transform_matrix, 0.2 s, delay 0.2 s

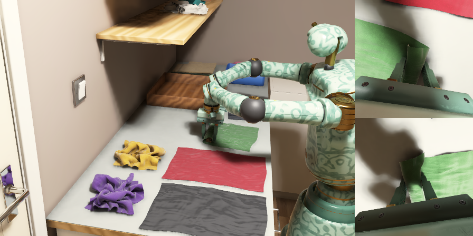R 578 -73 17, 1 0 -100, -100 5 -1, 34. L 588 73 15, 1 0 -100, 100 -4 1, 39. Base. Camera 466 1579 740, 16 -91 -39, -98 -19 3
right matrix: -0.052 -0.999 0.009 0.578 -0.999 0.052 -0.001 -0.073 0.000 -0.009 -1.000 0.017; gripper: 0.034
left matrix: 0.043 0.999 0.007 0.588 0.999 -0.043 0.002 0.073 0.003 0.006 -1.000 0.015; gripper: 0.039
base: 0.000 0.000 0.000

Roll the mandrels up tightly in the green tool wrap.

right matrix: -0.054 -0.987 0.149 0.576 -0.999 0.053 -0.011 -0.073 0.003 -0.149 -0.989 0.019; gripper: 0.030
left matrix: 0.048 0.988 0.145 0.584 0.999 -0.048 -0.005 0.073 0.002 0.145 -0.989 0.018; gripper: 0.033
